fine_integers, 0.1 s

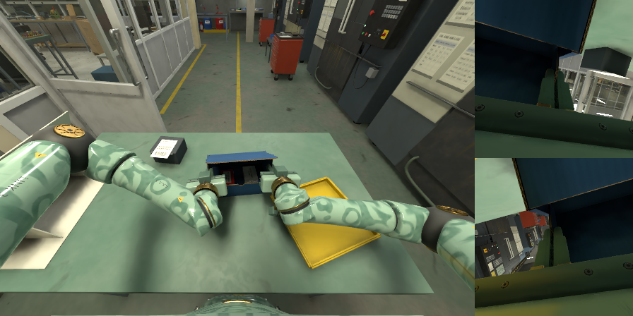R 504 -119 119, 91 7 -40, -6 100 4, 2. L 485 97 118, 91 10 -41, -13 99 -5, 2. Base. Head 0 46. Camera 138 0 550, 69 0 -72, 0 -100 0
50448,-11942,11924,-347,19852,800,232,48465,9738,11777,-1614,19821,359,222,0,0,0,-7,8033

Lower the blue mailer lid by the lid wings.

50420,-11834,11871,-396,19928,799,356,48409,9734,11635,-1535,19836,309,1663,-5,-15,-2,14,8029
